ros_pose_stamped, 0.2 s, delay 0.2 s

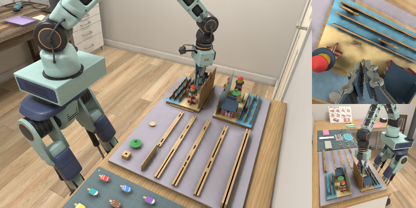R 460 328 82, -3 3 -100, -64 77 4, 5. Base. Camera 718 -564 662, -37 71 -60, 88 47 1
pose: {position: {x: 0.4599, y: 0.3279, z: 0.0817}, orientation: {x: 0.340, y: -0.940, z: -0.018, w: 0.007}}
gripper: {position: 0.0046}
base: {forward: 0.0000, left: 0.0000, turn_left: 0.000}

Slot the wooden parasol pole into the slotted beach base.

pose: {position: {x: 0.4584, y: 0.3289, z: 0.0760}, orientation: {x: 0.340, y: -0.940, z: -0.017, w: 0.007}}
gripper: {position: 0.0000}
base: {forward: -0.0001, left: 0.0000, turn_left: 0.000}
